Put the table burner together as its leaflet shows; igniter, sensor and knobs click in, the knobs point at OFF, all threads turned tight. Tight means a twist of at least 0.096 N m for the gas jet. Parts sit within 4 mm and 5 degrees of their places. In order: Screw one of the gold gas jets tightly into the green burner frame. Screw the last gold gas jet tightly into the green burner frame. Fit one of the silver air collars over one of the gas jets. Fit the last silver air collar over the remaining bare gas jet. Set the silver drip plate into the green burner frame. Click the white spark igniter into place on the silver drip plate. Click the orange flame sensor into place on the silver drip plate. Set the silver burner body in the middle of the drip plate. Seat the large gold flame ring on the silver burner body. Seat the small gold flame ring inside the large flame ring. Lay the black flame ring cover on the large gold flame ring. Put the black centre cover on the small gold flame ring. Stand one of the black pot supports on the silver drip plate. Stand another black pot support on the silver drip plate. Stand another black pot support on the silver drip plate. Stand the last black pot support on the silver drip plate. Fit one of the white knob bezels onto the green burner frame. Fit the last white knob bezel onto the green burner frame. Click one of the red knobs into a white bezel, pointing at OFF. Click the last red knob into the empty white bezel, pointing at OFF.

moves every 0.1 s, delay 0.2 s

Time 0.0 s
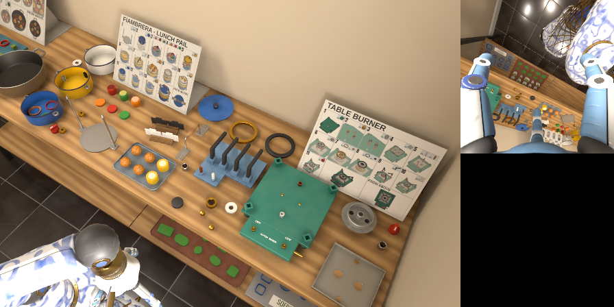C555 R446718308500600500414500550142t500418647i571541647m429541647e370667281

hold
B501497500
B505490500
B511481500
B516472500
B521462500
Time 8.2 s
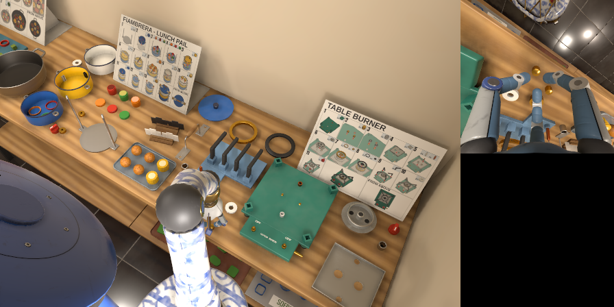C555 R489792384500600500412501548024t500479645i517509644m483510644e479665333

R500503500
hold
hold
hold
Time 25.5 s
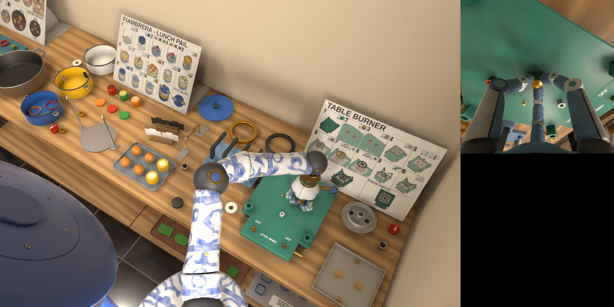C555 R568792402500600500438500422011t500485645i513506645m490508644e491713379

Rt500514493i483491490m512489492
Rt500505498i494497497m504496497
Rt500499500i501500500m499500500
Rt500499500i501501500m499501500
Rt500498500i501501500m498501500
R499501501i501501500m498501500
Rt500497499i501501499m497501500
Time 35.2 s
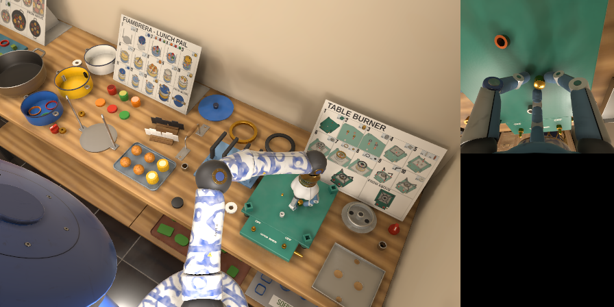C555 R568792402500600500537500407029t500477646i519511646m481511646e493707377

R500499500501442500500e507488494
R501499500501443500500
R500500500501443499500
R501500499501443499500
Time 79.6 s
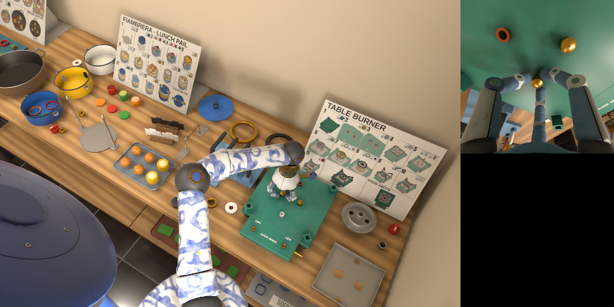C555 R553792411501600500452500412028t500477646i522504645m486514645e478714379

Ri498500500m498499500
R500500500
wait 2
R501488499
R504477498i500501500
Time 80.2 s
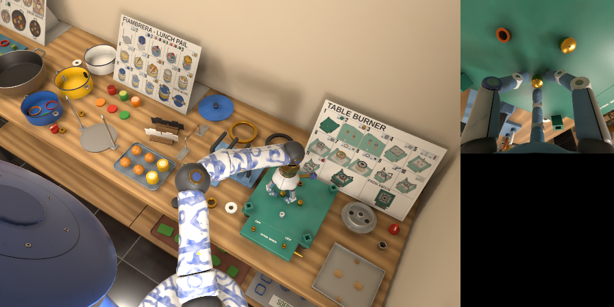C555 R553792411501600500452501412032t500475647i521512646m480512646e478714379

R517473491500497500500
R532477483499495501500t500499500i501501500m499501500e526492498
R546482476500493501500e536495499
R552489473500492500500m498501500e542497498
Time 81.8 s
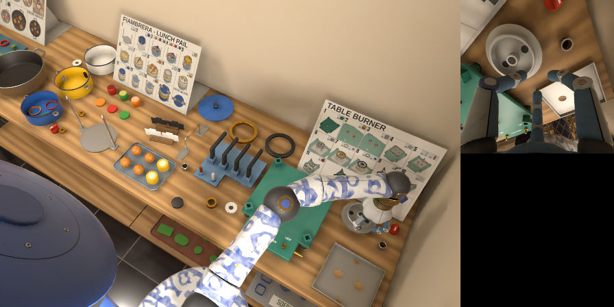C555 R621782374499600499486499401040t500472647i524514646m476514646e540718361

R523523488
R509522496
R502515500
R501508501
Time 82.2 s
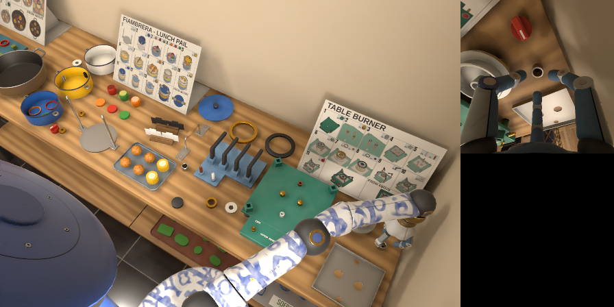C555 R636791365499600499495499400040t500471647i523514646m475514646e557729345

R501503500i503502501
Ri504502501
hold
R500502499i504502500
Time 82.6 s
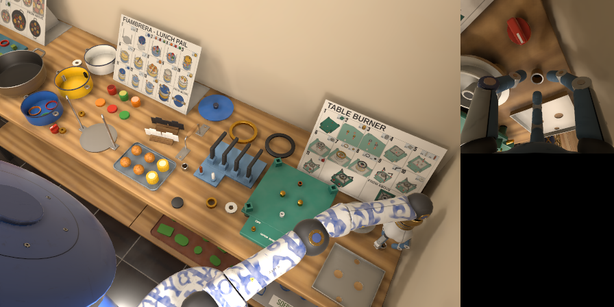C555 R636795366501600499494499400040t500471647i523514646m475514646e557731346

Ri505502500
hold
hold
R499506498501500502500i505503500
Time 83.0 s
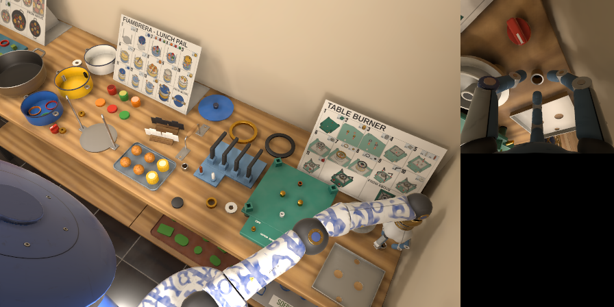C555 R636795366501600499494499400041t500471647i524514646m475514646e556731346

R497512496i506503501
R497517496
R499517498501501502500t500503500i500500501m502499500
R500512499t500508500i493496500m507496500
Rt500512500i489494500m510494500
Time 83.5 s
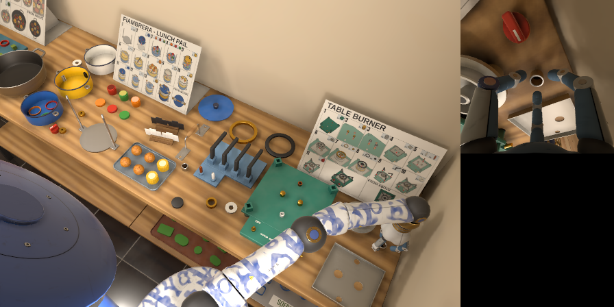C555 R635799365500600499495499400042t500471647i526514647m475514646e555731348

R499501500501500501500t500506500i494497499m505497500
Rt500504498i493497497m505497498
Rt500505497i492496496m507496496
R500498501i493496497
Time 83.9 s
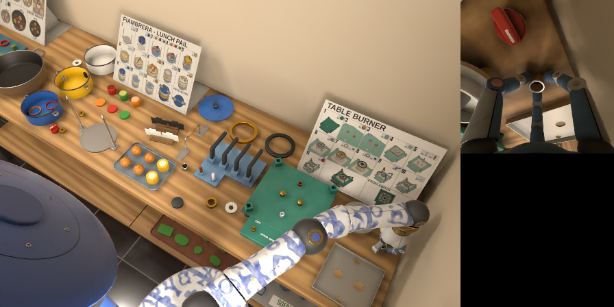C555 R635802364499600500494500400025t500481647i518510647m482511647e556733347

R500493500t500505498m507496497
R500487500
R500482500
R500482500
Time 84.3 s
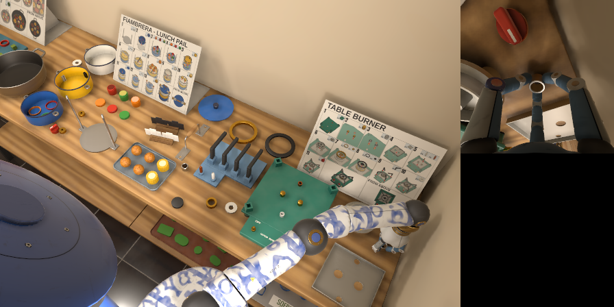C555 R635801364499600500494500400022t500481646i516509646m483510646e556732347

R500488499
hold
R500499500
hold
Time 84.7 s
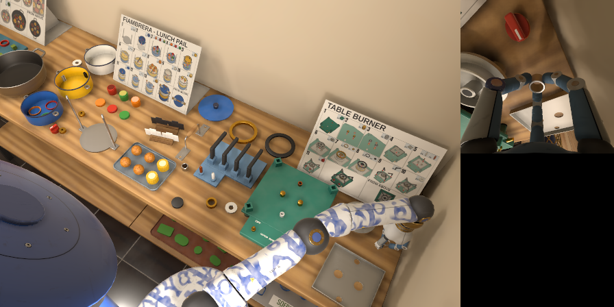C555 R635795365499600500494500400022t500481646i516509646m483510646e556730346

R498498500
R493488503
R485477509500499500500e482484519
R470473517500498500500t500506498m507495497
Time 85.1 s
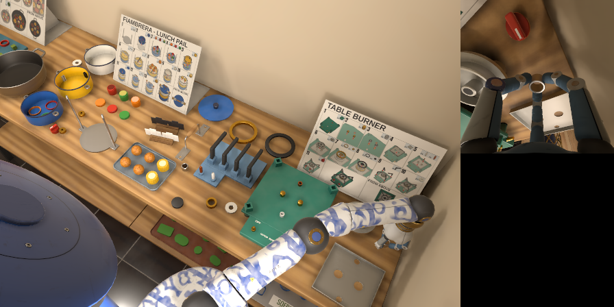C555 R635794365499600500494500400022t500481646i516509646m483510646e556729346

R456476524500497500500i493496497
R448480529500497500500t500507498i492495497m508494496
R446484530499497500500t500508497i491495496m510493495e447477533
R445487530499497501500e447483528
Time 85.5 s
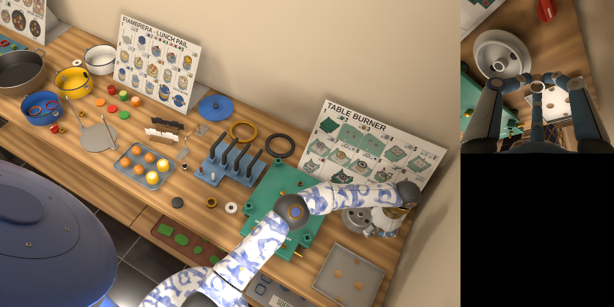C555 R622784373500600501497501400022t500481646i516509646m483510646e543719358

R444489531499496501500
R444491531499496501500
R444492531499497501500
R444494531499497500500e450490511
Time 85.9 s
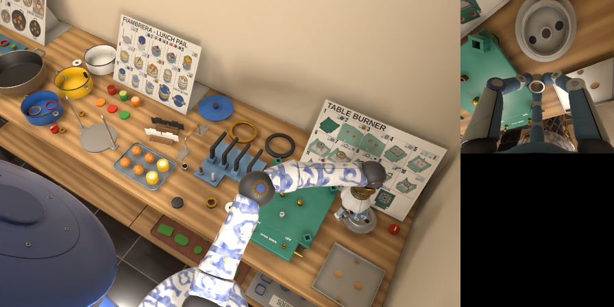C555 R599778385500600501502501400022t500481646i516509646m483509646e521710370

R444496531499496500500e452494509
R444499531499496501500e454497506
R445502530499497501500
R448508529500497500500
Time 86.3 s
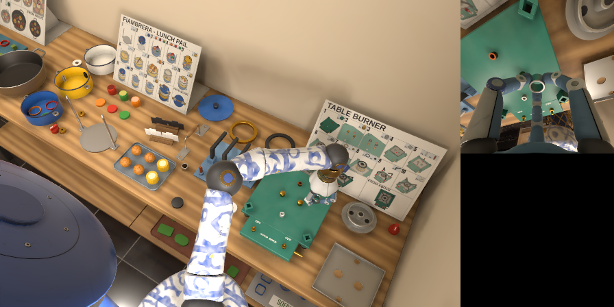C555 R576776398500600500507500400022t500481646i516509646m483509646e500705375

R453513526500497500500
R468518517
R484519508499499501500e490510504
R495515502e497509504
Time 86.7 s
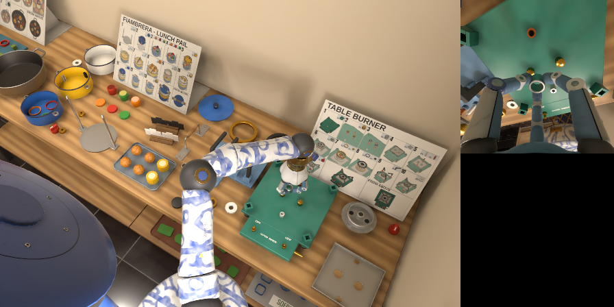C555 R556780410501600500511500401022t500481646i516509646m483509646e483705375

R499508501e499505502
hold
R501500500501500500500
hold
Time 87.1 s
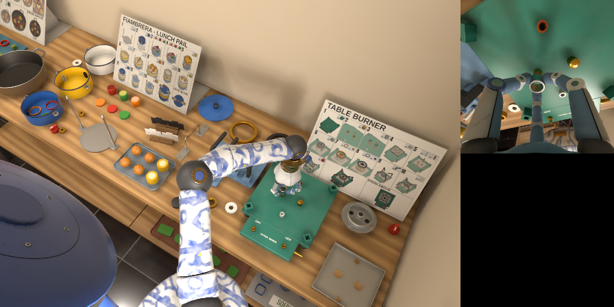C555 R554785411500600499511499401022t500481646i516509646m483509646e480708377

hold
hold
R501503500
R502506499
R502509499
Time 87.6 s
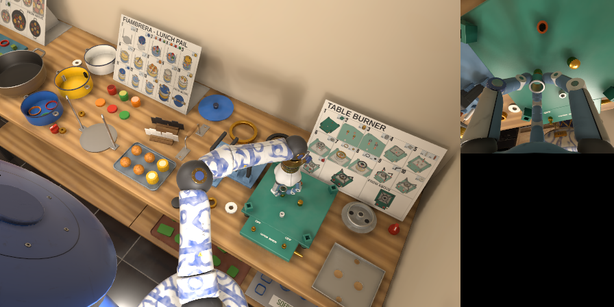C555 R554785411500600500511500401022t500481646i516509646m483509646e480708377

R501512500
R500512500
R500510500
hold
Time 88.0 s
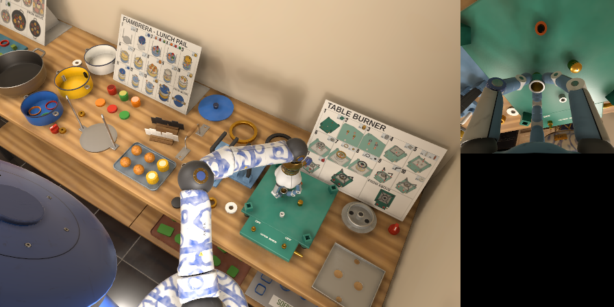C555 R555789411500600500511500401022t500481646i516509646m483509646e481709377

hold
R500500500
hold
Rt500506497i494496497m507495496
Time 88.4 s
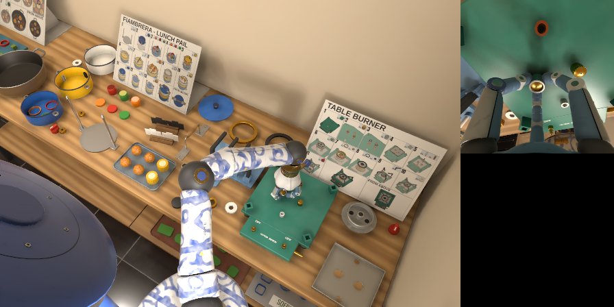C555 R555792411500600500511500401022t500481646i516509646m483509646e481710378

Rt500502499i498499499m502498499
Rt500499500i501500500m499500500
Rt500499500i501501500m499501500
Rt500498500i502501500m498501500
Rt500498500i502501500m498501500
Rt500495500i504502500m496502500
Ri504502500m497502500
Ri503502500
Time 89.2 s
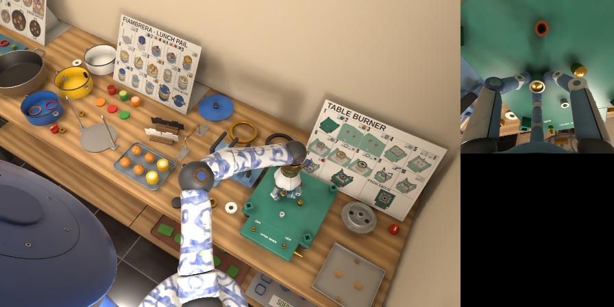C555 R555792411500600500511500401028t500478646i519510646m480511646e481711378

hold
hold
Rt500499500
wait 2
R500486500
R498472501
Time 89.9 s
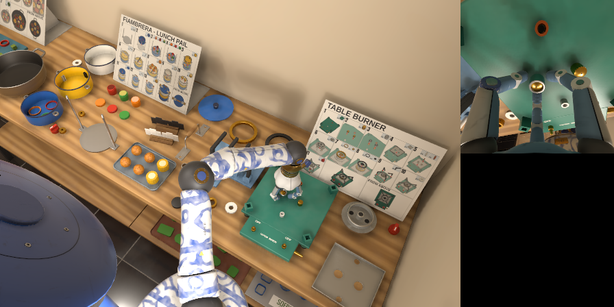C555 R555792411500600500511500401035t500474646i522512646m478513646e481711378

R487462504499498500500e489486493
R472461509499497500500i501501500m499501500e480486491
R457467515499495500500e472486489
R448477519500494500500t500499500e468489488
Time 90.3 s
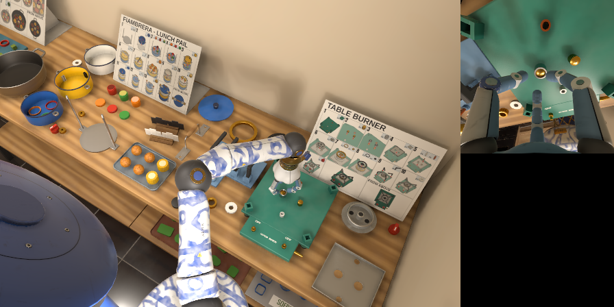C555 R551780413500600500513500401036t500474646i522512646m478513646e479706376

R443485521500493501500e466494489
R441490521500494501500i501501500
R440494521499494501500m499500500
R439497522499493500500t500499500
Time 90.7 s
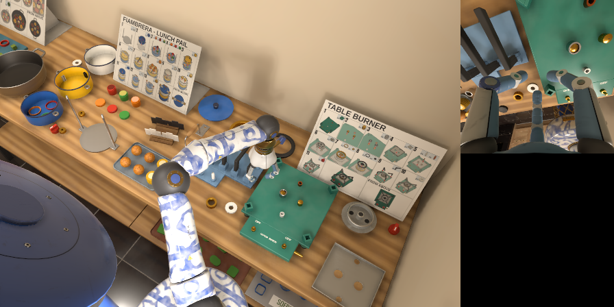C555 R530771421500600500521500402038t500473646i523513646m477513646e466702371

R440500522500493500500e474506492
R440502521500493501500i501500500m499501500e476509493
R440505521500493501500e480510495
R441507521500493501500t500499500e483510496
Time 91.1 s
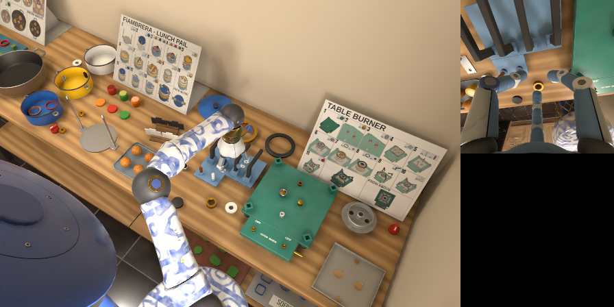C555 R504770431501600500531499405039t500472646i524514646m476513646e454702367

R442509521500494501500e485513498
R443513521500494501500e488516500
R446518519501494501500e489518502
R454524517501495501500
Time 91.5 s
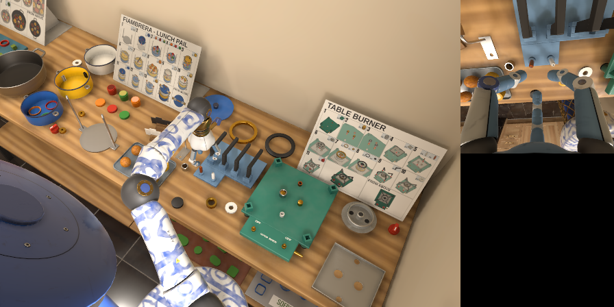C555 R480774440500600499540499408041t500471646i524514646m475514646e446707365

R471531511501497501500
R487536505500498501500
R498532501
R500525500
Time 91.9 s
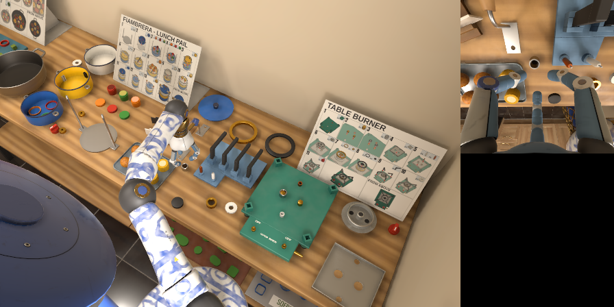C555 R463785446500600499545499411041t500471646i525514646m475514646e443715367

R501515500
R500507500
hold
R500501500
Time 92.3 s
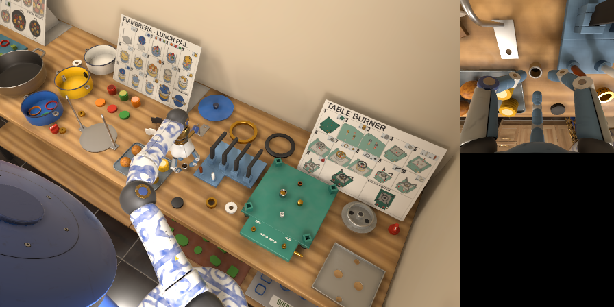C555 R463794446500600499546499411041t500471646i525514646m475514646e442720368

hold
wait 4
R501499499
hold
hold
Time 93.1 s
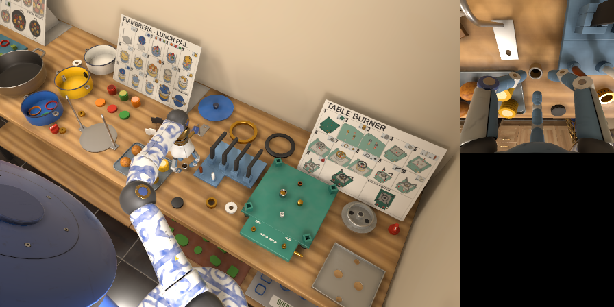C555 R463795446500600499546499411041t500471646i525514646m475514646e442720368

hold
R502504504501500499500
R503509507
R502514506
R501515503
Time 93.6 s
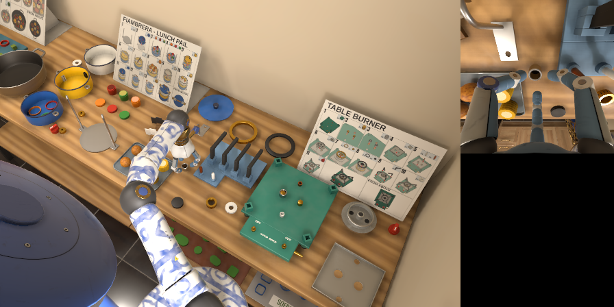C555 R464795447500600500546500411041t500471646i525514646m475514646e442720368

R500509501
R500504500
hold
Rt500502500i498499500m502499500
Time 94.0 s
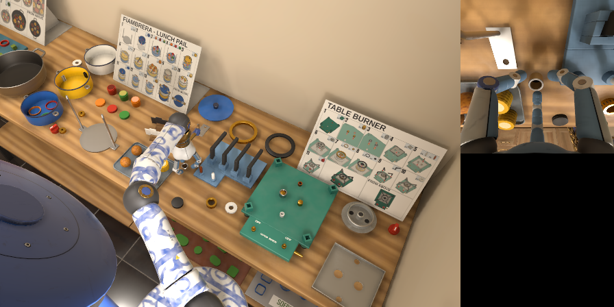C555 R464800448500600500546500411041t500471646i525514646m475514646e443724370

R500499500500501500500t500508500i493496500m506496500
Rt500511500i490494500m510494500
Rt500511500i491495500m509494500
Rt500503499i495497498m504498498
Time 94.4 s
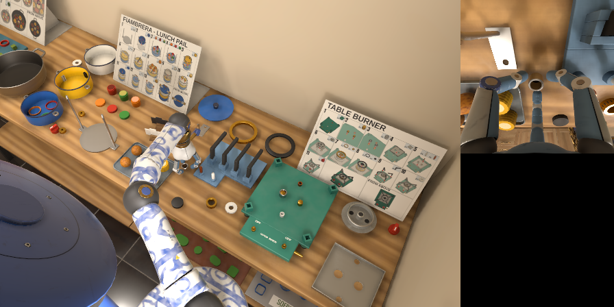C555 R464800448500600500545500411033t500476646i521512647m478512646e443724370

R500500499t500504497i494497496m507496496
R500499499
R500493500i496498498m506495497e499500499
R500487500e499497498
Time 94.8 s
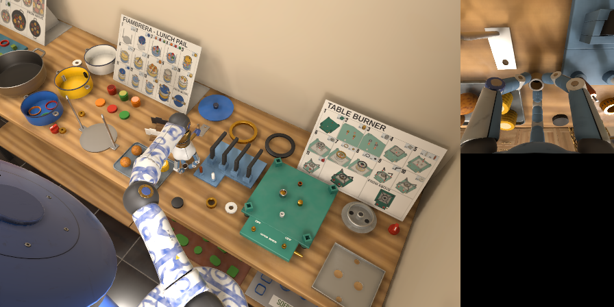C555 R464800448500600500545500411023t500480646i515508645m482511646e443724370

R500483500i497499499e501493498
R500481500e501491497
R501487500
hold
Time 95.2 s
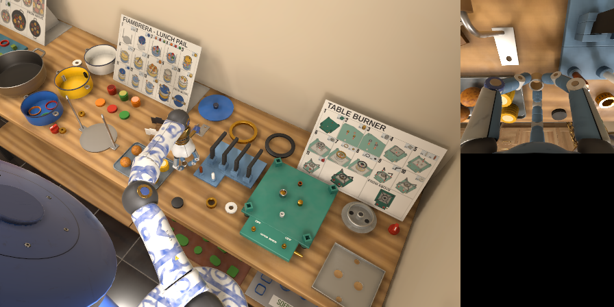C555 R464795448500600500545500411023t500480646i515509645m482510646e443722369

hold
R500500499
hold
hold
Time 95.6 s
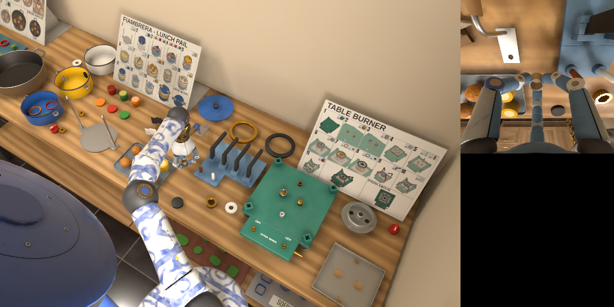C555 R464793448500600500545500411023t500480646i515509645m482510646e443721369

R500488500
R502476500
R509470496
R519471492
